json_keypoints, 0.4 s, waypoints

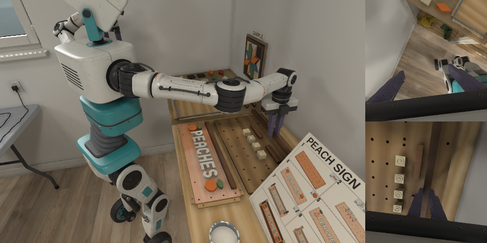R 492 -551 51, 0 0 -100, 81 -58 0, 19. L 289 340 321, 0 0 -100, 0 -100 0, 128. Base. Camera -261 -825 635, 54 63 -56, 72 -69 -8
{"right": {"points": [491.2, -550.2, 171.0, 475.7, -539.2, 50.9, 507.3, -561.9, 51.0]}, "left": {"points": [289.5, 340.1, 440.6, 289.5, 266.1, 320.6, 289.4, 414.1, 320.6]}, "base": [0.0, 0.0, 0.000]}

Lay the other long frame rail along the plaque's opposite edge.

{"right": {"points": [389.8, -433.4, 181.7, 377.4, -425.9, 61.8, 401.4, -440.4, 61.7]}, "left": {"points": [289.3, 340.2, 440.7, 289.3, 266.2, 320.7, 289.2, 414.2, 320.6]}}
